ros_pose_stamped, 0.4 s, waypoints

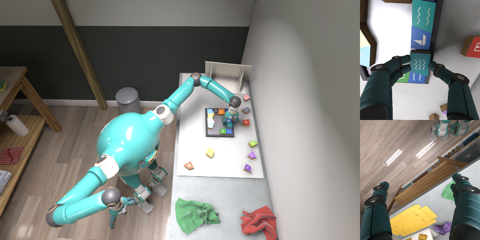R 333 -341 260, 0 0 -100, 0 100 0, 126, tips 0 -75 146, 12 74 147, -12 74 147. L 402 549 58, 0 0 -100, 80 60 0, 33, tips 0 25 145, 12 -25 146, -12 -25 146. Base. Camera 756 -408 1412, -39 46 -80, 78 62 -2
right_pose: {position: {x: 0.3329, y: -0.3407, z: 0.2600}, orientation: {x: 0.000, y: -1.000, z: 0.000, w: 0.002}}
right_gripper: {position: 0.1261}
right_thumb: {thumb_x: 0.0000, thumb_y: -0.0749, thumb_z: 0.1456}
right_index: {index_x: 0.0115, index_y: 0.0737, index_z: 0.1467}
right_middle: {middle_x: -0.0115, middle_y: 0.0736, middle_z: 0.1467}
left_pose: {position: {x: 0.4015, y: 0.5489, z: 0.0578}, orientation: {x: -0.448, y: -0.894, z: 0.003, w: 0.000}}
left_gripper: {position: 0.0332}
left_thumb: {thumb_x: 0.0000, thumb_y: 0.0252, thumb_z: 0.1446}
left_index: {index_x: 0.0115, index_y: -0.0252, index_z: 0.1461}
left_middle: {middle_x: -0.0115, middle_y: -0.0251, middle_z: 0.1457}
base: {forward: 0.0000, left: 0.0000, turn_left: 0.000}

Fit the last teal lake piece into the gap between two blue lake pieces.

right_pose: {position: {x: 0.3328, y: -0.3407, z: 0.2600}, orientation: {x: 0.000, y: -1.000, z: 0.000, w: 0.002}}
left_pose: {position: {x: 0.3965, y: 0.5464, z: 0.0515}, orientation: {x: -0.448, y: -0.894, z: 0.002, w: 0.000}}
left_gripper: {position: 0.0183}
left_thumb: {thumb_x: 0.0000, thumb_y: 0.0075, thumb_z: 0.1388}
left_index: {index_x: 0.0115, index_y: -0.0110, index_z: 0.1422}
left_middle: {middle_x: -0.0115, middle_y: -0.0110, middle_z: 0.1419}
base: {forward: 0.0001, left: 0.0000, turn_left: 0.000}
